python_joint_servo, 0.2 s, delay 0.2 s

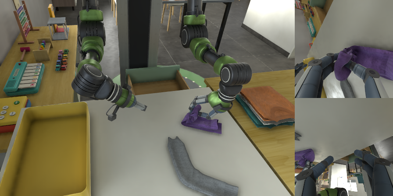R joints -6 23 74 54 -94 148, 538 -30 887, -54 34 -77, -53 -85 0, 51, tips 0 -34 146, 12 33 147, -12 33 147. L joints 10 16 84 2 -100 -128, 527 217 839, -32 -58 -75, 36 65 -67, 0, tips 0 5 140, 12 -12 145, -12 -12 145. Torso joints 644. Base. Camera 1128 -34 1416, -76 7 -64, 5 100 4
right.servo_j([-0.104, 0.408, 1.299, 0.946, -1.634, 2.586])
right.gripper.move(0.051)
right.move_thumb(0.000, -0.034, 0.146)
right.move_index(0.012, 0.033, 0.147)
right.move_middle(-0.012, 0.033, 0.147)
left.servo_j([0.167, 0.278, 1.472, 0.027, -1.752, -2.235])
left.gripper.move(0.000)
left.move_thumb(0.000, 0.005, 0.140)
left.move_index(0.012, -0.012, 0.145)
left.move_middle(-0.012, -0.012, 0.145)
torso.move(0.644)
base.move(0.000, 0.000, 0.000)

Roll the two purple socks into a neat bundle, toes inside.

left.servo_j([0.110, 0.214, 1.563, -0.191, -1.658, -2.090])
left.move_thumb(0.000, -0.014, 0.129)
left.move_index(0.012, 0.010, 0.135)
left.move_middle(-0.012, 0.010, 0.135)
